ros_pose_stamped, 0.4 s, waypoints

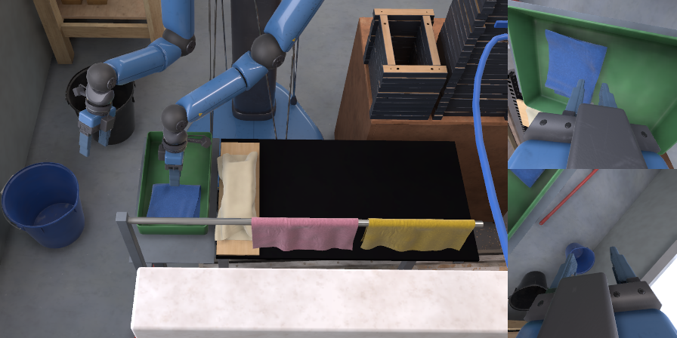R 422 -454 151, 35 -23 -91, 76 -50 42, 64. L 454 -235 36, 25 -7 -96, -97 -1 -25, 30. Base. Camera 1361 -18 1542, -53 1 -85, 0 100 1
right_pose: {position: {x: 0.4216, y: -0.4537, z: 0.1506}, orientation: {x: 0.859, y: 0.464, z: 0.103, w: 0.189}}
right_gripper: {position: 0.0642}
left_pose: {position: {x: 0.4544, y: -0.2351, z: 0.0362}, orientation: {x: -0.700, y: 0.701, z: -0.116, w: 0.065}}
left_gripper: {position: 0.0303}
base: {forward: 0.0000, left: 0.0000, turn_left: 0.000}

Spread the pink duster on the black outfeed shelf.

right_pose: {position: {x: 0.4214, y: -0.4536, z: 0.1507}, orientation: {x: 0.859, y: 0.464, z: 0.103, w: 0.190}}
left_pose: {position: {x: 0.4600, y: -0.2161, z: 0.0956}, orientation: {x: -0.690, y: 0.711, z: -0.118, w: 0.072}}
left_gripper: {position: 0.0353}
base: {forward: 0.0002, left: 0.0000, turn_left: 0.000}
